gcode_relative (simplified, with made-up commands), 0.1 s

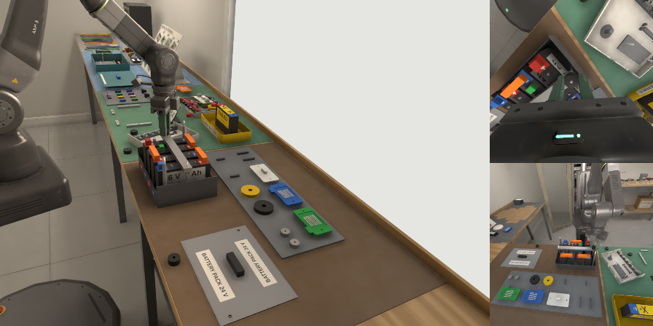R 480 -93 974, 0 0 -100, 75 66 0, 27. Base. Camera -27 -1010 1433, 60 64 -48, 75 -66 8

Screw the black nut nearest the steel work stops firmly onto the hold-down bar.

G91 G1 X0.0 Y0.0 Z0.0 A0.0 B0.0 C-12.7 S0.4
